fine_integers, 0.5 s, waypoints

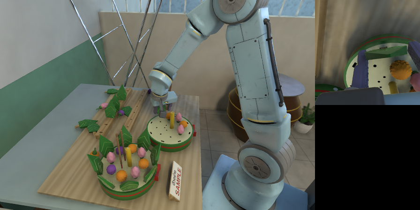R 483 -74 85, 21 -12 -97, -55 -84 -2, 55. Base. Camera 121 448 547, 47 -68 -56, -82 -57 1
48272,-7376,8497,29368,-8808,3719,5528,0,0,0

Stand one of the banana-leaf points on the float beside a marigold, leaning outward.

48453,-7068,8732,29373,-8828,3715,5720,4,-9,-4
